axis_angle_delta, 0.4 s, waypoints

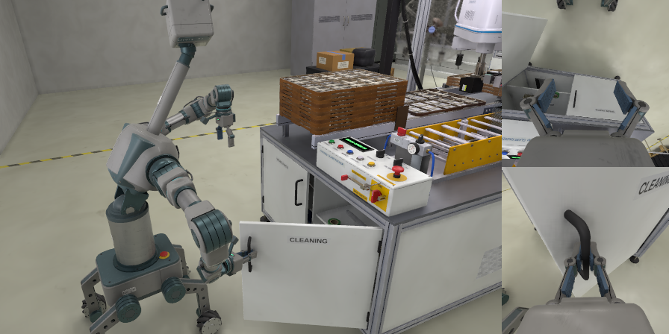R 366 -359 131, 92 29 -27, 30 -95 2, 11. L 453 -6 453, 0 0 -100, 0 100 0, 96. Base. Camera -149 -1281 1000, 45 79 -43, 86 -51 -3

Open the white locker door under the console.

right position: -4.9 -9.1 -0.5; rotation: -0.29 0.14 0.95 4.5; gripper: 0.0
left position: 0.0 0.0 0.0
base: 0.0 0.0 0.0
